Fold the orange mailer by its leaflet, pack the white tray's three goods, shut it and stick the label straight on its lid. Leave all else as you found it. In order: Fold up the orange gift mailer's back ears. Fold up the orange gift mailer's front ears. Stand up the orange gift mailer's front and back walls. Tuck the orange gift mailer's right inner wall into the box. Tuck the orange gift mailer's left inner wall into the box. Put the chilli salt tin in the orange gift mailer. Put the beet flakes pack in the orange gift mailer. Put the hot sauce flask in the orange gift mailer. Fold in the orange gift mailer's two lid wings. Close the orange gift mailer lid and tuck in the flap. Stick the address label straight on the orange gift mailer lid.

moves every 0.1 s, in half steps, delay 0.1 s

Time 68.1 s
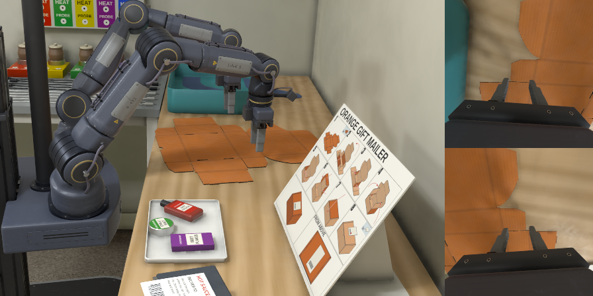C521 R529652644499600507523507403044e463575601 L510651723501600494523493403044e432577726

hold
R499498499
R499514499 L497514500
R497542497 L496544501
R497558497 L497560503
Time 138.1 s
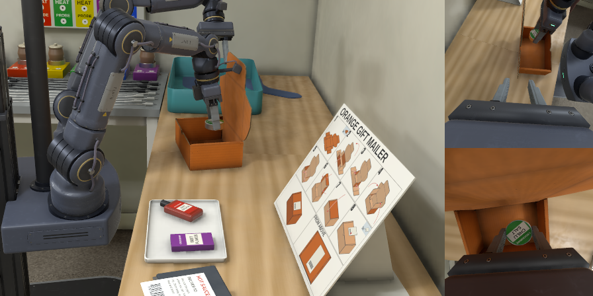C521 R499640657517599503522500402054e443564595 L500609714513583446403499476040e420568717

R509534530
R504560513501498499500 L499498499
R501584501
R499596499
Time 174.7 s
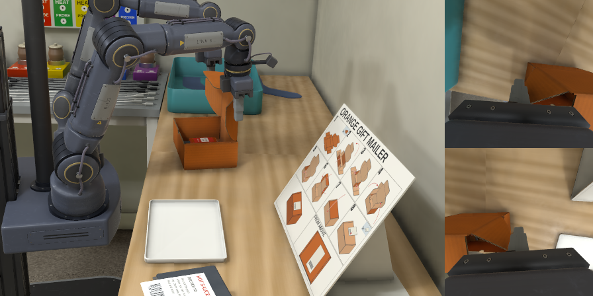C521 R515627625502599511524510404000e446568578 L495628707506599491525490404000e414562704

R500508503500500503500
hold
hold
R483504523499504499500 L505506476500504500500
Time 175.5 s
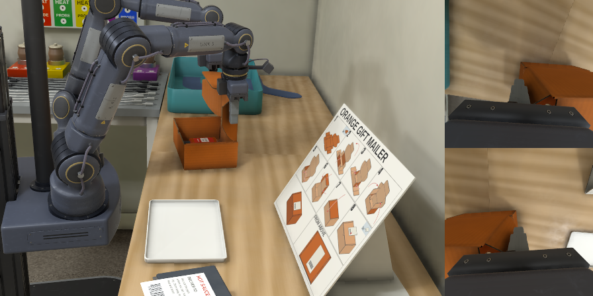C521 R511630634501599511520510403000e447567580 L497630698505599490520490403000e416563702

R482502525 L493502471
R471508510 L477508478
R460512501 L462512486
R455518495 L457518485
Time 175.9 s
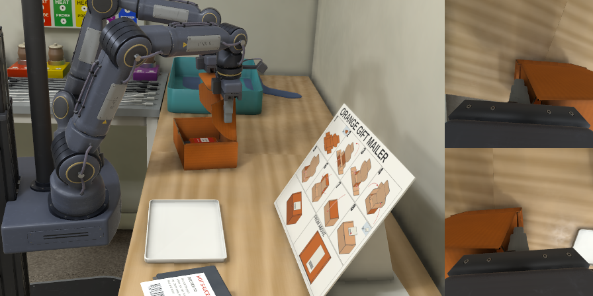C521 R505632637501599511520510403000e446567580 L493631693506599491520490403000e412562701

R456522494 L458522487
R461526495 L462526488
R461530495 L464530490
R459534494 L461534490500500503500
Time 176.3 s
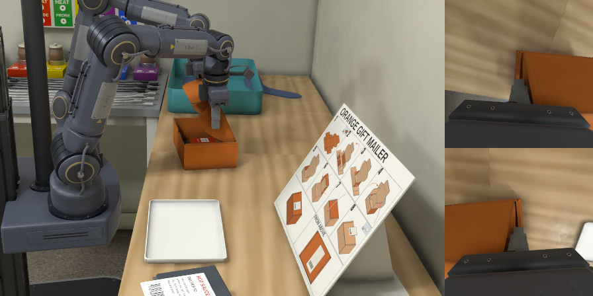C521 R498636636502599511520510403000e441565577 L487636691506599490521489403000e407561703

R461534490500500503500 L458536495498500504500
R464530479 L452532506497502508500
R465522467 L451526515498502513500
R442502463506500497500 L458520517496502517500
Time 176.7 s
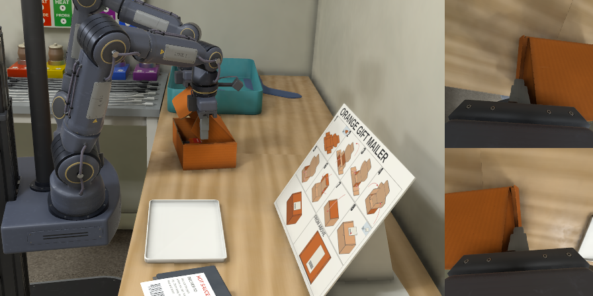C521 R490643631500599511520511403000e434564573 L476643692500599489520489403000e402560707

R418480469515500492500 L470514511498502518500
R406470475517502489500 L476508503496502520500
R415474481516502491500 L482504498496502517500
R438482497513502494500 L489502499497500511500
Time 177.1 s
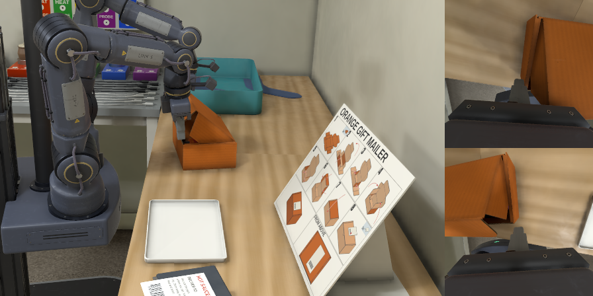C521 R474639626506598521520519404000e415564566 L472645693488598487520489403000e405561706

R460486518510502496500
R475490553511502498500
R482490584514500498500
R484492601517500498500
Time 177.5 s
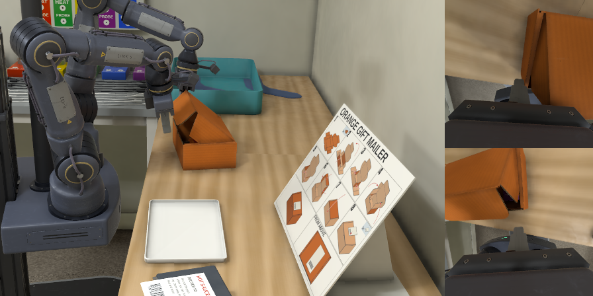C521 R466637636510595530520528406000e407565563 L471645693485598486521489403000e406561706

R485490611518502499500
R486490613520502501500
R486490613520502501500
R487492593517502498500
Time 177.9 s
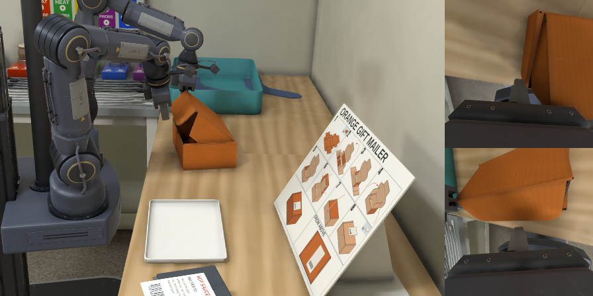C521 R463635659510590542518540410000e420563568 L471645693485598486521489403000e406561706

R491492570514500498500
R496496537
R498498513
hold
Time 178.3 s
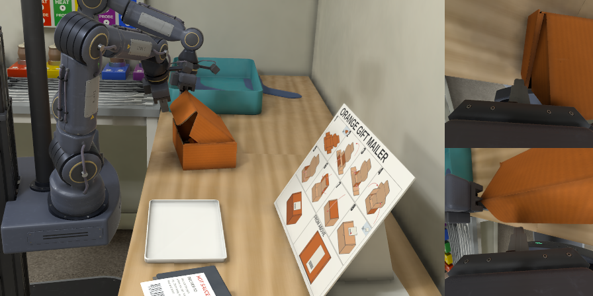C521 R462634669511587548518545413000e425563571 L471645693485598486521489403000e406561706

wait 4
R499500499
hold
hold
R499498499
hold
R507500502500502500500 L497500500500502500500
R522504504 L496502501
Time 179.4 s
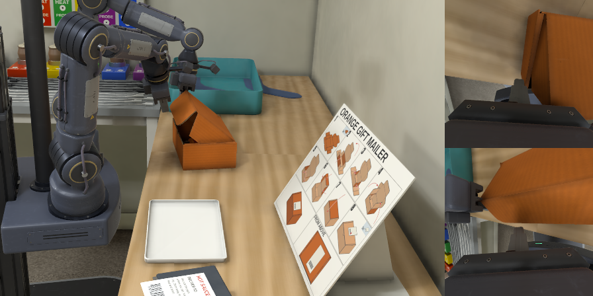C521 R462634668511587548519545413000e425563571 L471645693485598486521489403000e406561706

R535512506500502500500 L492506500503502500500
R538524506 L489510499
R538526506 L487512498
R534524507 L487514498
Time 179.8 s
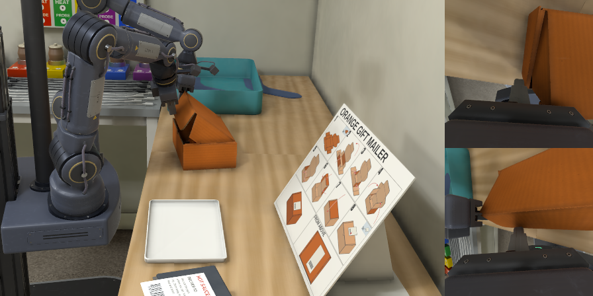C521 R469637670511587548517545413000e430563574 L470646693485598487520490402000e406561706

R524520505 L486518497e497498494
R511518503 L483522496
R501512499 L483526496
R496506498 L483530496
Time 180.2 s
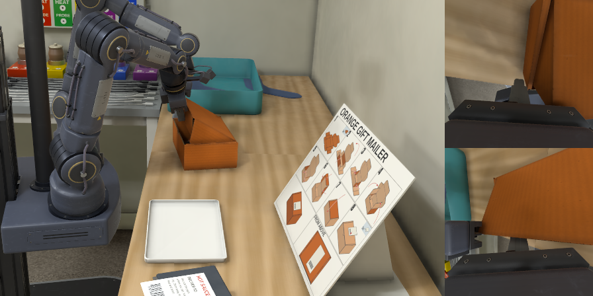C521 R474642671511587548517545413000e436564576 L467650692485598487520490402000e405560705

R492500497 L485532498
R486494497 L485534498
R472482487 L482532498503500506500
R456466473 L476528498506502519500
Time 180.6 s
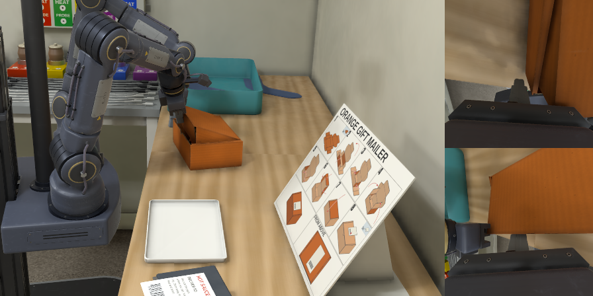C521 R473643670512587547517545413000e435564576 L465657692485598487520490402000e405560705

R455466468 L479518498506502522500
R475482482 L490506498
hold
hold
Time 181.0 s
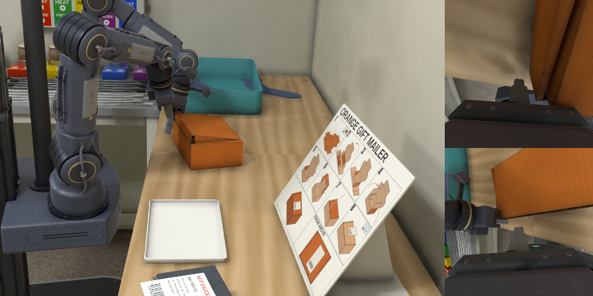C521 R465637665512587548517545413000e425563570 L461661691474596489520495402000e411561702

hold
hold
L499500501
L499502501
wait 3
R498492474503506497528 L493500495501494507500
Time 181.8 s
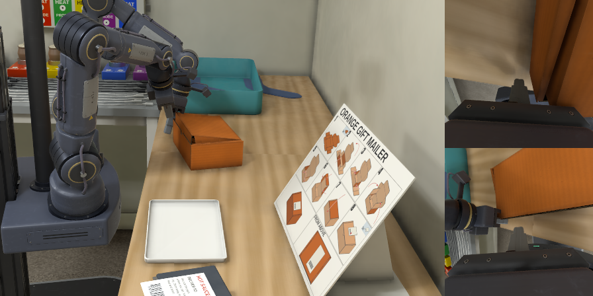C521 R465637665512587548517545413000e425563571 L461661692474596490519495402000e411561702

R498484445507514493500 L489500491502490514500
R499476416510520491500 L489498488504488516500
R499472404512522489500 L489500488505488517500
R499472395515524489500 L488506492506492522500
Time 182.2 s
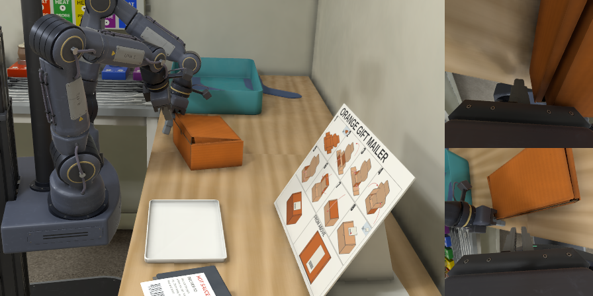C521 R466635655520584550512549414018e410564564 L460661690468594489525498403000e414562700

R499472392515526489500 L486512499506496524500
R499470392513526488500 L490512501504500516500
R499470395512524489500 L494512503
R498470394512524489500 L496508501501500501500
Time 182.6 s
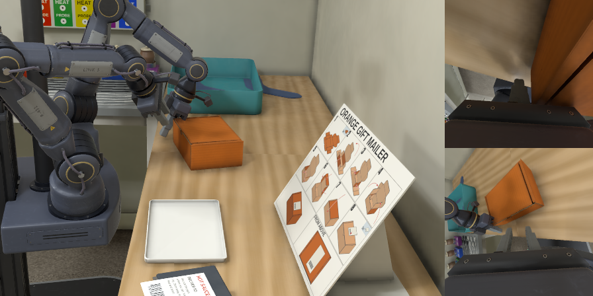C521 R466628630538575554500559419028e375579555 L458662689456589491529504404000e420564696

R499472395512526489500 L497504503
R500472394512526489500 L500486508503500494500
R501470391512526489500 L504464516506502486536
R501470391512526489500 L512442519508502479500
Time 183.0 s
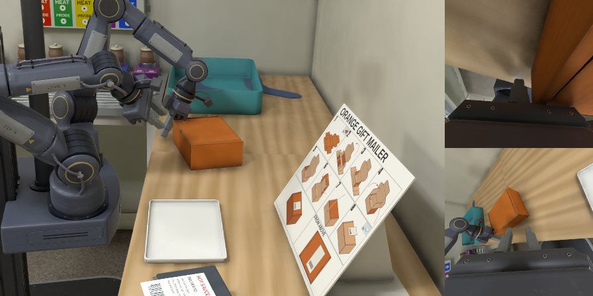C521 R465622607553566553491567426028e358592555 L458661691459591492529505404000e416563698

R499472390513526491500 L520432519508500473500
R499476390513526491500 L528434518507500469500
R499478387513528488500 L536438516506502468500
R499484387512528489500e476536506 L540442515507502469500
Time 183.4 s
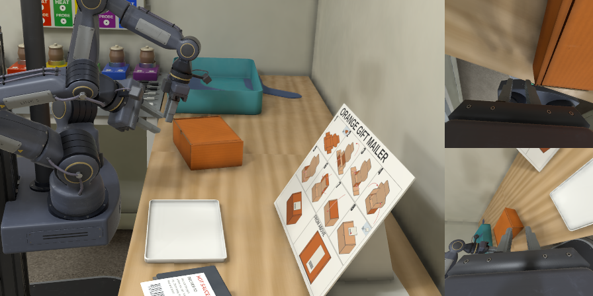C521 R465617587566557550484575435028e350600558 L462649694475597497529504404034e405560703

R500488384512528489500e483530502 L543442515507500469500
R501492385512526489500e486524499 L545442513506500468500
R500496384513528488500e490522498 L543442515506502468500
R499502387515526489500e493522493 L535454511504502475500
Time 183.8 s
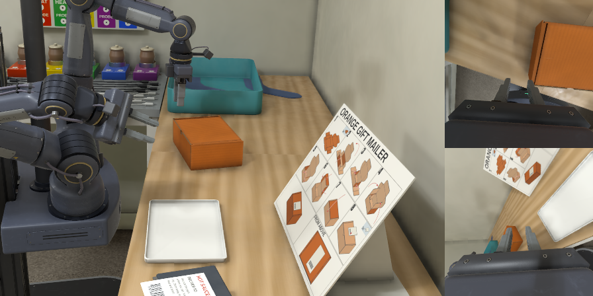C521 R465614560580544540480583448028e345608558 L472635697502600502529501404036e395560710

R500506384515528489500e495524488 L527464508504500480500
R501512385512528489500 L514480503
R498514388512526489500 L504494502502500496500
R498518385513526491500 L501500501
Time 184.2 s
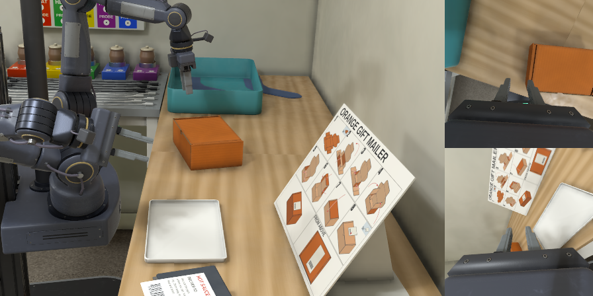C521 R465615539589535529478589460028e344612556 L477628699513599504529500404036e393560711

R497518387513526491500
R497518387515528489500
R497518387513528488500
R496518389512526489500
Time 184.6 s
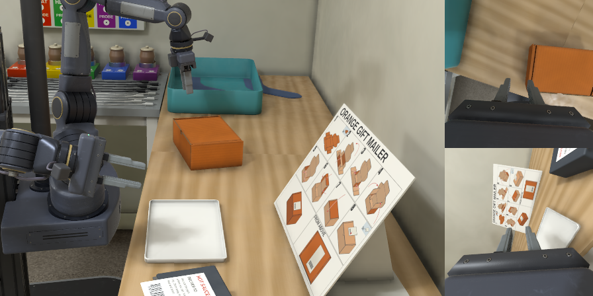C521 R464620511596524513480595476028e346619549 L477628699514599504529500404036e393560711

R495518388512526489500e514534465
R495518388515526489500
R495518388515526489500
R495518388515526489500
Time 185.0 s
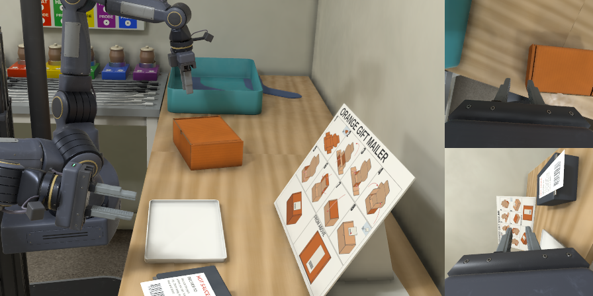C521 R463624487599515497484598489028e350626542 L477628698514599504529500404036e393560711

R493518392513526488500
R494516408510522491500
R496510433507516493500
R499502466504510496500
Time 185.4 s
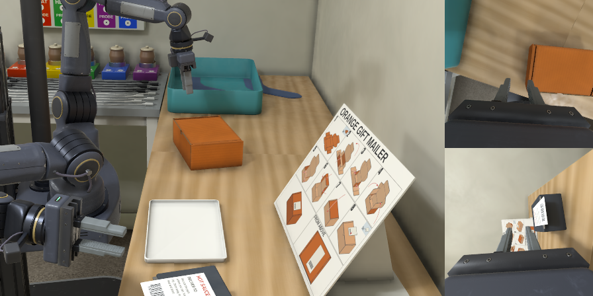C521 R462629466598509482490600500028e354631535 L477628698513599504529500404036e393560711

hold
R499496501
hold
hold
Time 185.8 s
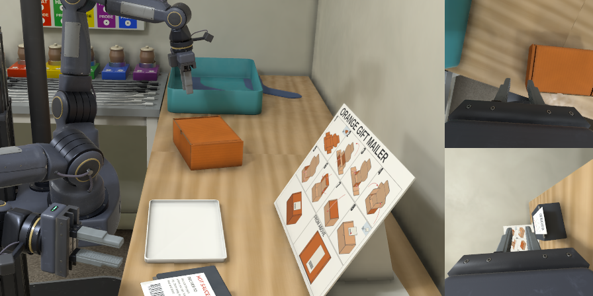C521 R462629463597508479492600502028e355631535 L477628698513599505529500404036e393560711

hold
R501496504 L500500503
R501496507 L501500504
hold
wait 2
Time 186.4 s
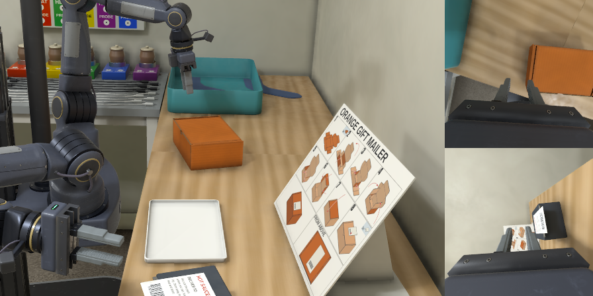C521 R462629463597508479492600502028e354630535 L477628699513599505529500404036e393560711

R506522500
R513550499
R520574498 L499500501
R523580498e509542489
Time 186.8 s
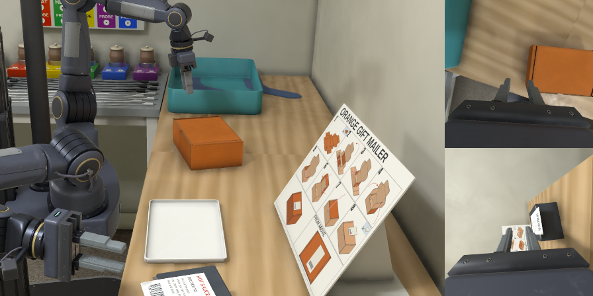C521 R463634463597508479492600502028e355634534 L477628699513599505529500404036e393560711

R524560497e512524486 Le499500496
R527532497e516512485
R537510493e525506477
R541506492 Le501498499
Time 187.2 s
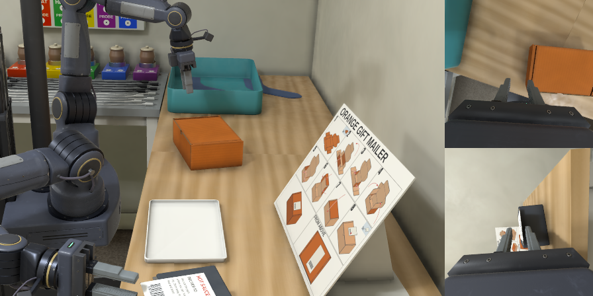C521 R469647462597508479492600502028e359641530 L477628699514599505529500404036e393560711

R529496496
hold
hold
R499498501500500500472
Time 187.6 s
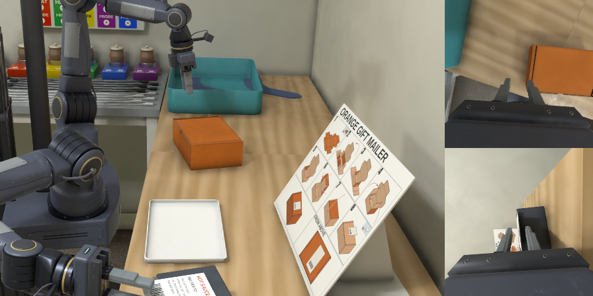C521 R474647461597508479492600502028e361641528 L477628699513599505529500404036e393560711

hold
R500498503
hold
hold
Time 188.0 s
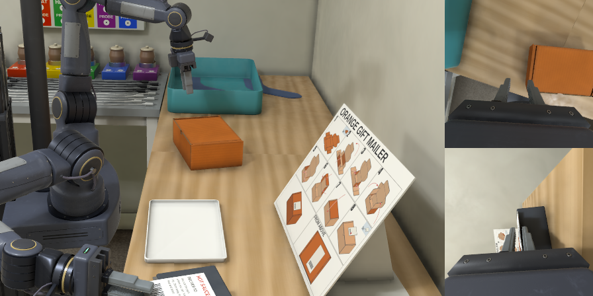C521 R474647461597508479492600502001e361641528 L477628699513599505529500404036e393560711

hold
hold
hold
R494478503 L515498484
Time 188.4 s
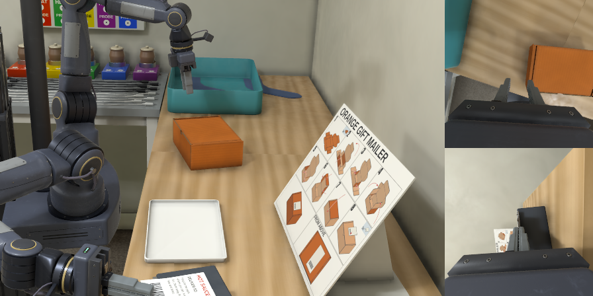C521 R474647461597508479492600501000e361642528 L477628699513599505529500404036e393560711

R486456505 L533496465499500499500
R467434508501500501500 L549494450500500497500
R456426514 L556492440502500496500
R459430521500502500500 L561490433500500494500
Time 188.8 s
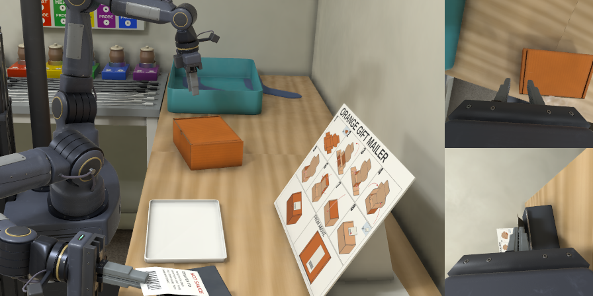C521 R470637462597509479491600502000e358632532 L485627690515599505529500404036e402559701

R472444528 L562490432500502494500
R493460539500504500500 L561492433500502494500
R508472550500506500500 L560492435500500494500
R527482571500510500500 L551494446
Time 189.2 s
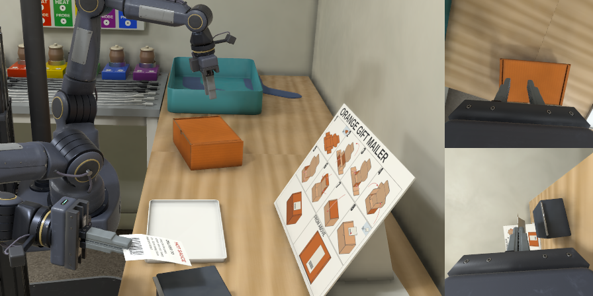C521 R465627467597509477491600502000e354626537 L497626677518598505528500404036e411561692

R541488590500512500500 L539494456500500497500
R548490597500512500500 L521496481
R547490596499512499500
R548488600499514499500
